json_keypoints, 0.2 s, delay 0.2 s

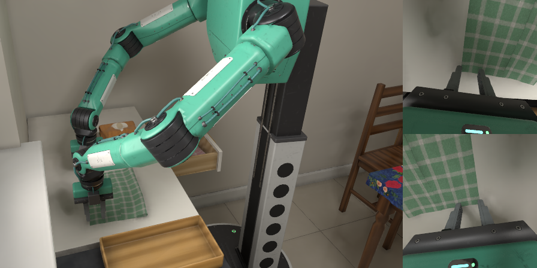R 572 -76 808, -1 -1 -100, 100 6 -1, 34. L 557 176 807, -1 0 -100, -100 -6 1, 34. Base. Camera 524 1142 1633, -25 -84 -49, -97 25 7
{"right": {"points": [573.2, -74.9, 928.3, 545.4, -77.8, 808.6, 598.9, -74.3, 808.1]}, "left": {"points": [558.7, 176.1, 926.9, 530.4, 174.3, 807.3, 584.0, 177.6, 806.6]}, "base": [0.0, 0.0, 0.000]}

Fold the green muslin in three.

{"right": {"points": [572.4, -75.0, 917.4, 545.8, -77.2, 797.4, 599.2, -73.3, 797.5]}, "left": {"points": [558.7, 175.7, 916.3, 530.4, 174.0, 796.7, 584.0, 177.3, 796.0]}}
